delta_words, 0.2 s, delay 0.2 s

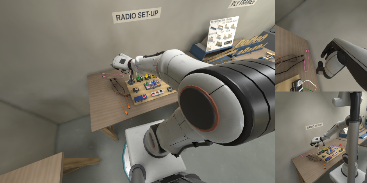R -138 499 572, -14 84 53, -89 -35 31, 8, tips 24 46 154, 25 88 157, 9 61 105, -14 57 94, -30 55 85. Base. Camera 715, 0 81 59, 100 0 0

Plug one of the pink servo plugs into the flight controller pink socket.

R left 63 down 19 away 26 tipnear 12 cw 18 tipleft 6 open 1t500501500i500500500m500500500r500500500l500500500 B500500500
